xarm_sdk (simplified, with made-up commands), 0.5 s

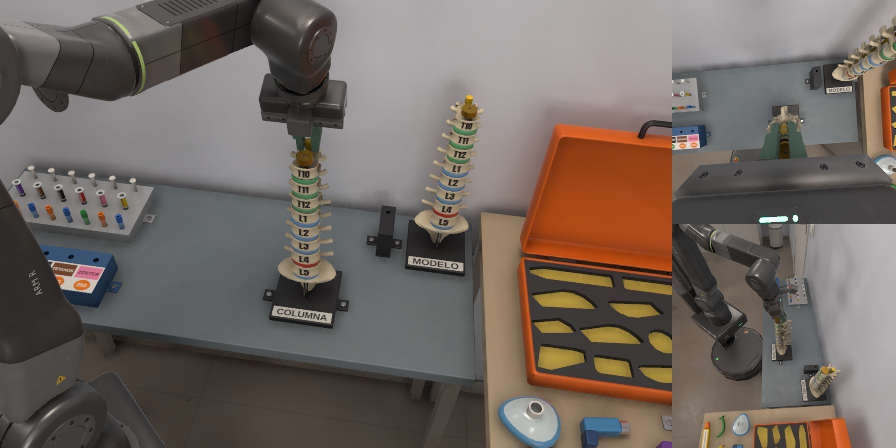R 540 86 363, 24 20 -95, 66 -75 0, 11. Base. Camera 110 -445 903, 47 50 -72, 75 -66 3
arm.set_servo_cartesian([539.7, 86.1, 363.4, 179.8, -18.3, 41.1])
arm.set_gripper_position(86)
base.move(0.0, 0.0, 0.0)

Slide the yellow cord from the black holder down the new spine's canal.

arm.set_servo_cartesian([539.4, 86.3, 361.9, 179.8, -18.3, 41.1])
arm.set_gripper_position(202)
base.move(0.1, -0.1, 0.0)
